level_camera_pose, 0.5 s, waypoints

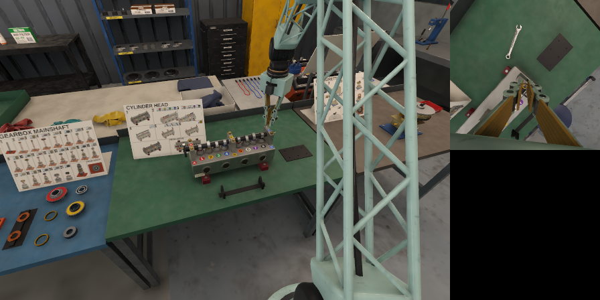R 227 584 841, 2 100 0, 77 -2 -64, 12. Base. Head -16 43. Camera 1621, 0 68 73, 100 0 0
R557646460502600500577498436012 B500500500 E500500

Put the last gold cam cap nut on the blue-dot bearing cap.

R553649461500600500584500445000
